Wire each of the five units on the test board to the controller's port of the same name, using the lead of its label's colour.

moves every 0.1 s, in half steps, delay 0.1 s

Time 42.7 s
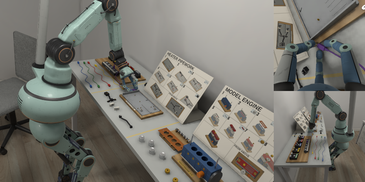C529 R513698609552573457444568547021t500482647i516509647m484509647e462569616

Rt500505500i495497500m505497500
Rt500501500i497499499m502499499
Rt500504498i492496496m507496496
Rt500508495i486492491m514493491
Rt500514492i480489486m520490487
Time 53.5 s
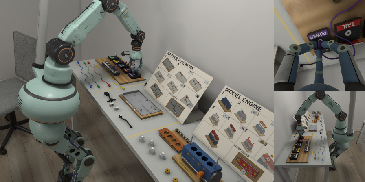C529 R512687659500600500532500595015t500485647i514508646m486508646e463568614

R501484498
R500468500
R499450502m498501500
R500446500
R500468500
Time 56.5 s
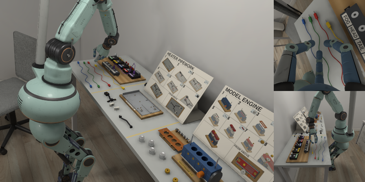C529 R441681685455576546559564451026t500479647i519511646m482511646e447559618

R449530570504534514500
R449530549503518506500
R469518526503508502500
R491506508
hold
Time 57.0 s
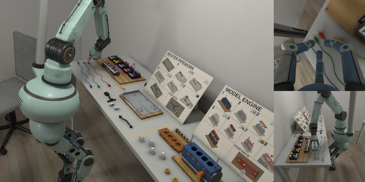C529 R430687699460572557541569441026t500479647i519511646m482511646e444564627

hold
R484516523
R470534545
R468544549498502499500
R477544537
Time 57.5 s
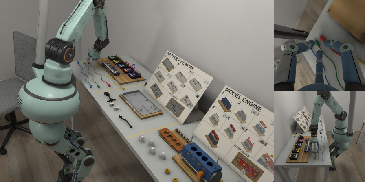C529 R427691704459572557541570441026t500479647i519511646m482511646e443568631

R486538520
R493530508t500505500i496498500m504498500
R498516503
R500506500t500505500i492495500m504498500
R501504498t500505500i496498500m504498500
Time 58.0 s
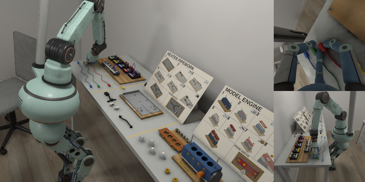C529 R423700710460572557541569441019t500483647i515509646m485509647e442575638

R500504500t500505500i496498500m504498500
Rt500502500i499500500m501500500
Rt500504498i493497497m506498497
Rt500509495i487493493m512494493
Rt500513493i481490489m518491490
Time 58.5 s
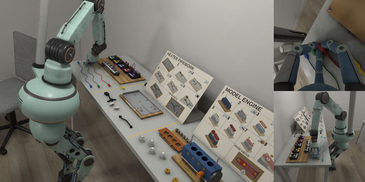C529 R423700710460572557541569441009t500490646i512505646m487506646e442576639

Rt500512493i479490487m520490488
hold
R500498500
R500490500t500508495
R500478500
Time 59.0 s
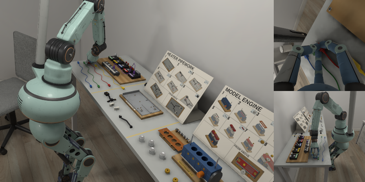C529 R423700710460572557541569441003t500495643i510503645m488503645e442576639

R501462498
R501454498
R500470500
hold
hold
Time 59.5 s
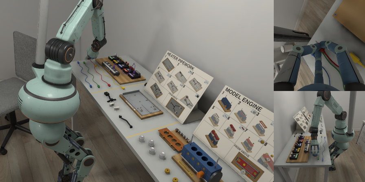C529 R423692709461572557541569441003t500495643i510503645m488503645e440569634

hold
hold
R521460491499500497500
R544424483497498494500
R561422473493496487500
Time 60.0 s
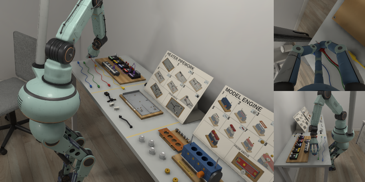C529 R428683708462574556543568440003t500495643i510503645m488503645e440563628

R575442469490494481500
R585460468485492473500
R591476464480490466500
R593486465476488461500
R593492465474488457500
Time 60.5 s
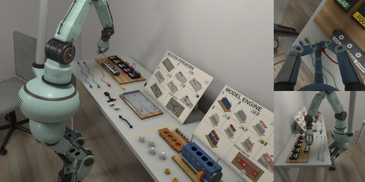C529 R452673698480589542563544436003t500495643i510503645m488503645e440555617

R585498468472486456500
R581500470470484455500
R575502473467484456500
R569504475466484458500
R564506476466484458500
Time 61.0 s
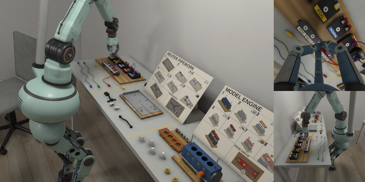C529 R474673689513598515581498441003t500495643i510503646m488503645e440556618

R561508477464484459500
R557510480461484459500
R555514483460484461500
R551520483461486464500
R547526483461486467500
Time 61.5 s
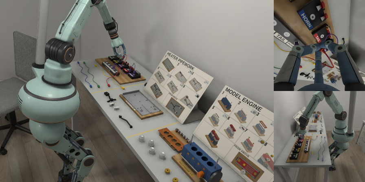C529 R491676682547587486579452462003t500495643i510503646m488503645e441564629

R544538483471490474500
R541544484483494486500
R526530490492498493500
R509512496
R498502499
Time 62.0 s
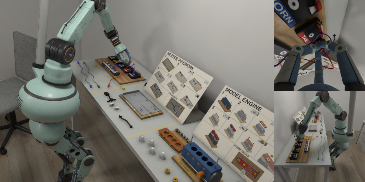C529 R500683679558578476573437474003t500495643i510503646m488503645e443573635

hold
hold
hold
hold
hold
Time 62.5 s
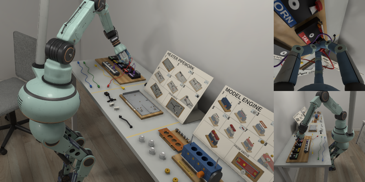C529 R500683679558578476573437474003t500495643i510503646m488503645e443573636

hold
hold
hold
hold
hold
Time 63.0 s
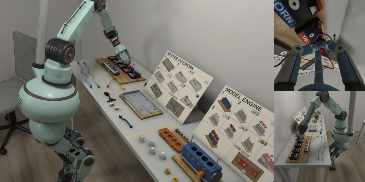C529 R500683679558578476573437474003t500495643i510503646m488503645e443573636

hold
hold
hold
hold
hold
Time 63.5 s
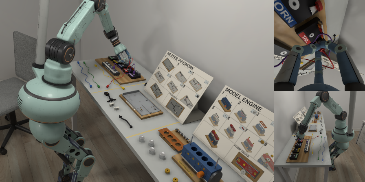C529 R500683679558578476573437474003t500495643i510503646m488503645e443573636

hold
R498514503497500501500
R497526505
R497524505497500501500
R499514502
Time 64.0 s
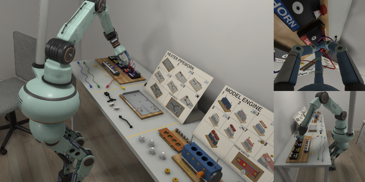C529 R500687680558578475573437475003t500495643i510503646m488503645e444575637

R500512500
R502510501
R502510501
R500510500
hold
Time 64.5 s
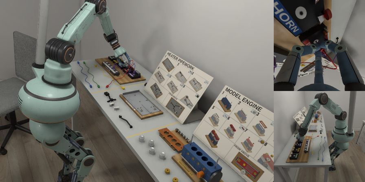C529 R500690680558578475574437475003t500495642i510503646m488503645e444578639

hold
hold
hold
hold
R501506498t500508496i479492486m521492487
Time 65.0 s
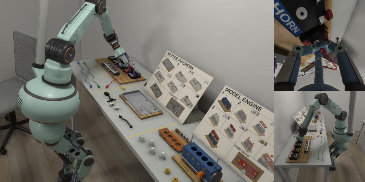C529 R500690680558578475574437475003t500495642i510503646m488503645e444578639

R501508498i478492486
R500510500
R500510500t500505497i483493490m517493491
R500504500t500502499i494497497m506498497
R501500498t500499500i501500500m499500500
